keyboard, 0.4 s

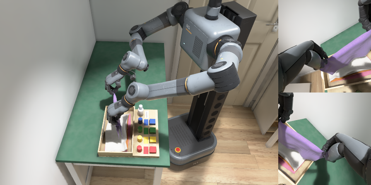R -137 861 835, 2 100 -1, -99 2 -17, 0, tips 16 46 120, 24 58 124, 6 57 124, -13 52 121. L -110 860 651, 1 100 1, 99 -1 16, 0, tips 17 -46 120, 25 -59 124, 6 -57 124, -13 -54 121. Base. Camera 1051, 0 72 69, 100 0 0

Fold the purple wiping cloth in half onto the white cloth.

R> a22 s7 e2 L> a28 f1 s8 e2
